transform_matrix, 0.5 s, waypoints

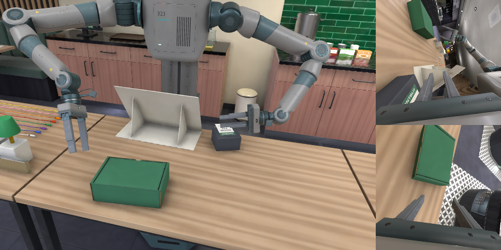R 572 -287 160, 48 26 -83, 86 1 50, 90. L 261 248 160, 6 -99 -16, -3 -16 99, 30. Base. Camera 1335 181 724, -87 -7 -48, -11 99 4
right matrix: -0.138 0.864 0.485 0.572 0.965 0.008 0.262 -0.287 0.223 0.504 -0.835 0.160; gripper: 0.090
left matrix: 0.998 -0.034 0.056 0.261 0.050 -0.165 -0.985 0.248 0.042 0.986 -0.163 0.160; gripper: 0.030
base: 0.000 0.000 0.000

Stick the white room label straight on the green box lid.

right matrix: -0.138 0.864 0.485 0.572 0.965 0.007 0.262 -0.287 0.223 0.504 -0.834 0.160
left matrix: 0.997 0.002 0.074 0.147 0.074 -0.134 -0.988 0.296 0.008 0.991 -0.133 0.136
